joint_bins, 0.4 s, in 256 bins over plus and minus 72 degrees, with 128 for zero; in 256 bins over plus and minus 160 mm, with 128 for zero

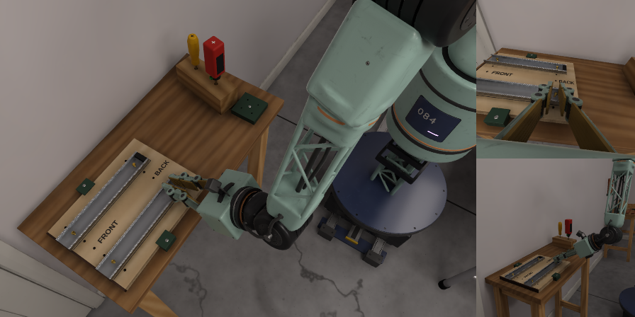R joints 6 57 111 -100 56 167, 793 -350 61, 18 -84 -52, -98 -20 0, 16. Torso joints 147. Base. Camera 973 46 907, -35 -35 -87, -70 71 0

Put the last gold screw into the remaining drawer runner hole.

128 128 128 127 128 129 22 128 128 128 128
